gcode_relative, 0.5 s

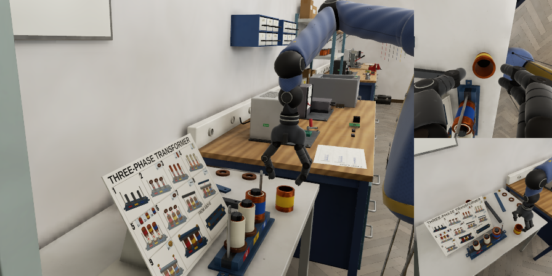R 506 -182 118, -1 0 -100, -98 -19 1, 68, tips 0 -46 177, 15 45 178, -15 44 178. Base. Camera 64 910 551, 55 -79 -26, -82 -57 1

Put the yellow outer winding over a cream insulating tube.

G91 G1 X-1.7 Y0.5 Z-45.9 A0.0 B0.0 C0.0 S69.1
